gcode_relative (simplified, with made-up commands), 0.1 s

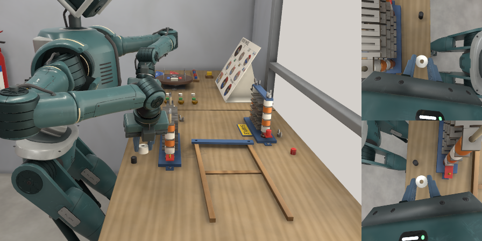R 258 -256 85, -13 48 -87, 97 26 0, 28. L 232 -15 101, -10 -49 -87, -98 21 0, 29. Base. Camera 338 -1173 490, 3 94 -34, 100 -2 1

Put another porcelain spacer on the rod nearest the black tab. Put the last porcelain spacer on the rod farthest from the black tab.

T1 G91 G1 X10.6 Y3.9 Z18.1 A0.0 B0.0 C0.0 S0.3
T2 G91 G1 X8.5 Y7.2 Z20.0 A0.0 B0.0 C1.1 S0.3
